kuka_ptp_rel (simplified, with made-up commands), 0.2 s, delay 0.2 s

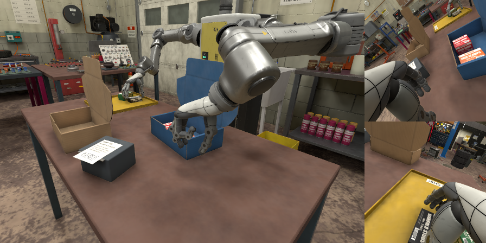R joints 27 89 -73 131 2 -26 98, 468 -297 38, 1 30 -95, 98 18 7, 97, tips 9 -5 134, 25 108 135, 6 108 135, -12 108 132. L joints 24 88 -27 88 127 -64 -64, 546 547 132, 4 -8 -100, -50 86 -9, 40, tips 14 -23 134, 26 -78 135, 6 -79 135, -11 -43 71. Torso joints 704. Base. Camera 782 943 383, -43 -82 -38, -89 46 1

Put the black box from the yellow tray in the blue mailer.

R: GRIP(95.8)
R: SET_thumb({thumb_x 0.7, thumb_y 2.0, thumb_z 0.0})
R: SET_index({index_x 0.0, index_y -2.0, index_z 0.0})
R: SET_middle({middle_x 0.0, middle_y -2.7, middle_z 0.0})
R: SET_ring({ring_x 0.0, ring_y -1.4, ring_z 0.0})
L: GRIP(39.3)
